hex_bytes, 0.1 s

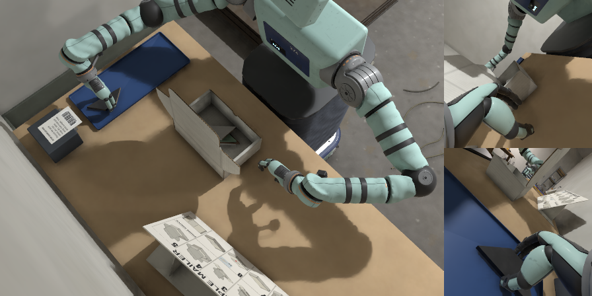R -368 1378 770, 1 100 -2, 63 -2 -78, 41, tips 12 7 104, 18 60 105, 3 60 105. L 157 1346 509, -19 97 17, 71 25 -66, 40, tips 12 -13 105, 17 -66 105, 3 -65 105. Base. Camera 2194, 1 92 40, 100 -1 0

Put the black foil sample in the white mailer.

81E8037AB800800800AE2800800800800800800800800800800800800800800800808800800800800800800800800800800800800
